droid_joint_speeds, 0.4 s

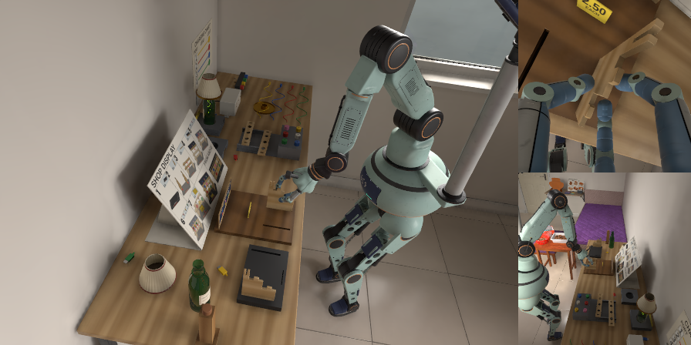R joints -15 32 136 44 -33 81, 435 33 84, 54 -22 -81, -37 -93 1, 27, tips 0 -21 146, 18 10 147, -19 11 146. Torso joints 291. Base. Camera 793 870 971, -22 -72 -66, -97 22 9

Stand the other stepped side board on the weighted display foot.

[0.01, 0.10, -0.04, -0.06, -0.04, 0.07, 0.81, 0.000, 0.000, 0.000, 0.000, 0.000, 0.000, 0.000, 0.000, 0.000, 0.000, 0.000, 0.000, 0.000]
